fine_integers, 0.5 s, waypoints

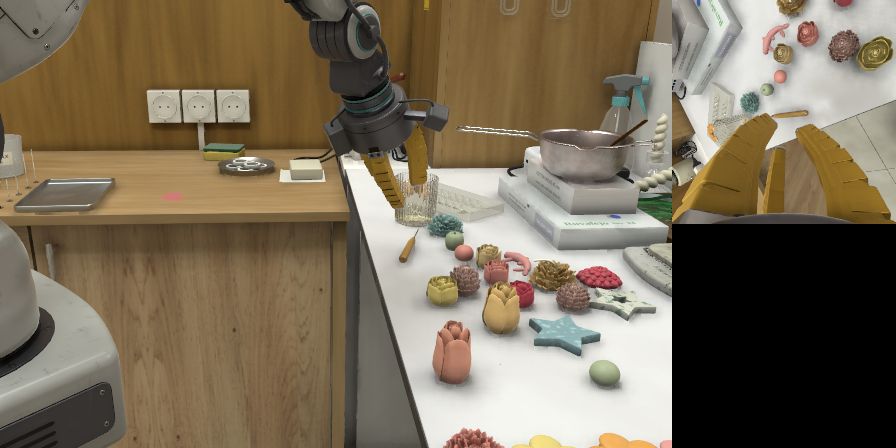R 636 2 114, 50 0 -87, -78 -43 -45, 30. Camera -61 -494 360, 71 62 -33, 66 -75 1
63621,151,11392,-23600,14926,-6334,2952

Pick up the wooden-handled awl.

64369,-98,175,-26475,16850,-101,2823
